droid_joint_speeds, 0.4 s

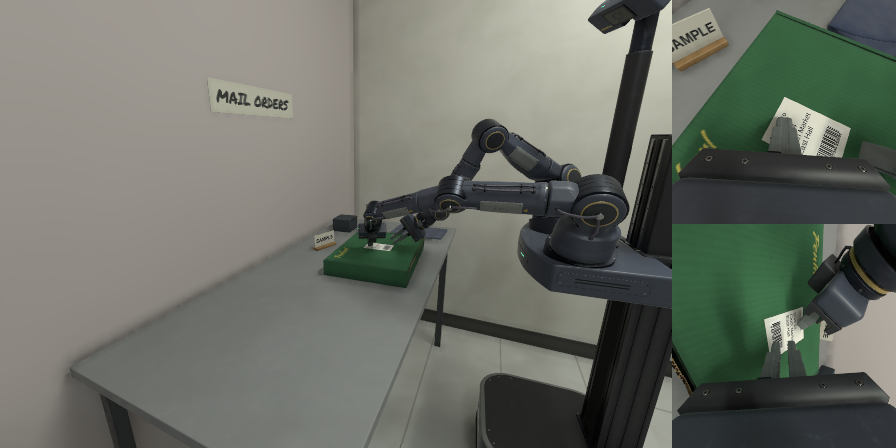R joints -41 73 -40 99 9 -25 -70, 627 -82 107, 78 0 -63, 63 0 78, 10. L joints -5 92 20 24 -4 48 -67, 730 -72 81, 25 -60 -76, -92 -38 0, 0. Torso joints 584. Base. Camera 350 1152 520, 39 -88 -27, -92 -40 -2

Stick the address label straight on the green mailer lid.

[-0.04, -0.18, -0.01, 0.28, -0.09, -0.12, 0.00, 0.91, 0.00, 0.00, 0.00, 0.00, 0.00, 0.00, 0.00, 0.96, 0.000, 0.000, 0.000, 0.000]
